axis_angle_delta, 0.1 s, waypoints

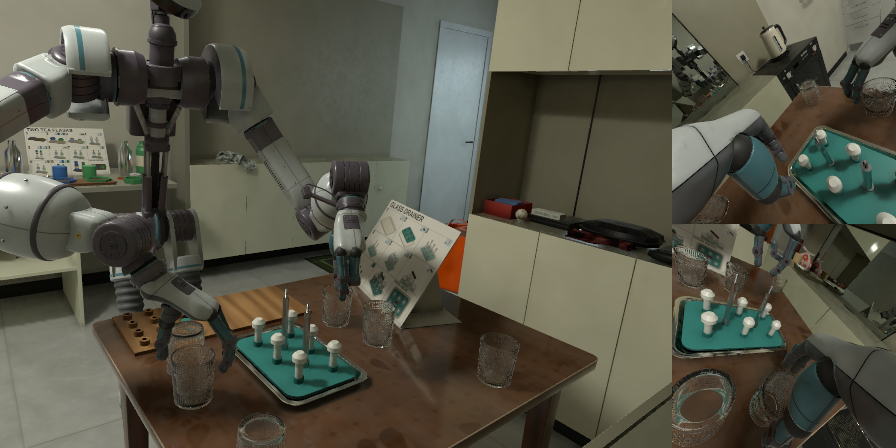R 672 -93 93, -1 0 -100, 63 77 0, 103, tips 22 -4 153, 34 120 154, 9 119 154. L 681 225 184, -2 -1 -100, -93 38 1, 13, tips 21 -34 153, 23 -82 155, 9 -54 93. Base. Camera 1494 -330 572, -81 53 -24, 53 85 7

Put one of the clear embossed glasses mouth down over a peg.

right position: 0.0 0.0 -1.5; rotation: 0.38 -0.46 0.80 0.9; gripper: 10.2; thumb: 0.0 0.0 -0.1; index: 0.0 0.0 0.0; middle: 0.0 0.0 0.0
left position: 0.1 -0.1 0.0; rotation: 0.59 0.30 -0.75 0.3; gripper: 1.3; thumb: -0.1 0.2 0.0; index: 0.0 0.0 0.0; middle: -0.1 -0.1 -0.1
base: 0.0 0.0 0.0
